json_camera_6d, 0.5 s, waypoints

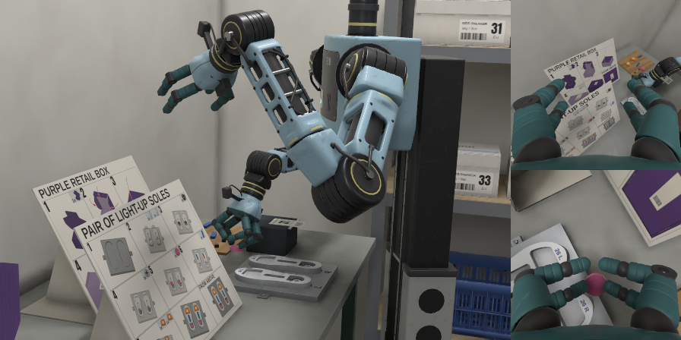R -63 186 1777, -39 90 -19, -70 -16 69, 8, tips 18 -13 107, 19 11 106, -19 18 109, -19 -18 109. L -122 -135 1379, -50 42 76, 81 -9 58, 85, tips 19 51 131, 19 -51 131, -19 -51 131, -19 51 131. Base. Camera 592, 3 -98 -19
{"right": {"position": [-0.063, 0.186, 1.777], "rotation": [-0.596, -0.403, -0.694, -0.703, -0.155, 0.694], "gripper": 0.008, "thumb": [0.018, -0.013, 0.107], "index": [0.019, 0.011, 0.106], "middle": [-0.019, 0.018, 0.109], "ring": [-0.019, -0.018, 0.109]}, "left": {"position": [-0.122, -0.135, 1.379], "rotation": [-0.313, -0.903, 0.295, 0.810, -0.091, 0.580], "gripper": 0.085, "thumb": [0.019, 0.051, 0.131], "index": [0.019, -0.051, 0.131], "middle": [-0.019, -0.051, 0.131], "ring": [-0.019, 0.051, 0.131]}, "base": [0.000, 0.000, 0.000]}

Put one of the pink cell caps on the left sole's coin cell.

{"right": {"position": [0.037, 0.215, 1.682], "rotation": [-0.617, -0.412, -0.671, -0.677, -0.158, 0.719], "gripper": 0.008, "thumb": [0.019, -0.013, 0.107], "index": [0.019, 0.011, 0.106], "middle": [-0.019, 0.012, 0.105], "ring": [-0.019, -0.012, 0.105]}, "left": {"position": [-0.122, -0.135, 1.379], "rotation": [-0.312, -0.903, 0.295, 0.810, -0.091, 0.580], "gripper": 0.086, "thumb": [0.019, 0.051, 0.131], "index": [0.019, -0.051, 0.131], "middle": [-0.019, -0.052, 0.131], "ring": [-0.019, 0.051, 0.131]}, "base": [0.000, 0.000, 0.000]}
